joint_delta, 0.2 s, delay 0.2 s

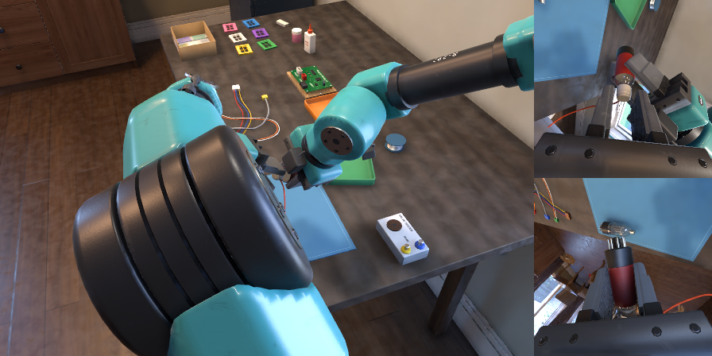R joints -15 52 79 149 -23 122, 753 50 165, 51 23 -83, -86 0 -52, 27. L joints -4 48 71 38 58 -14, 737 103 197, 9 -79 -61, 1 -61 79, 24. Camera 222 302 708, 68 -26 -69, -39 -92 -4

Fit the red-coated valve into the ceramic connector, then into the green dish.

R513513465497451427473 L510474515495514499500
